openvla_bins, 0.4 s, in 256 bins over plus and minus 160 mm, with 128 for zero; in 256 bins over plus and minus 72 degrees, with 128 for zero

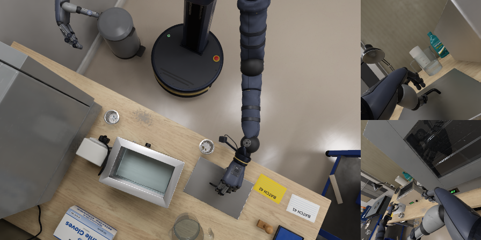R -311 -298 834, 83 51 20, -54 83 12, 96, tips 15 -12 123, 21 106 124, 4 106 125, -13 107 122, -28 104 102. L 165 276 1041, -28 65 71, 35 -61 71, 18, tips 15 -31 124, 23 -64 125, 7 -65 125, -10 -40 66, -21 -39 60. Camera 1112, 0 -13 -99

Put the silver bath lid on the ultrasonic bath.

128 128 128 128 128 128 255 128 128 128 128 128 128 128 128 128 128 128 128 128 128 128 125 137 140 128 128 128 25 128 122 126 128 131 127 127 131 127 128 128 127 128 128 127
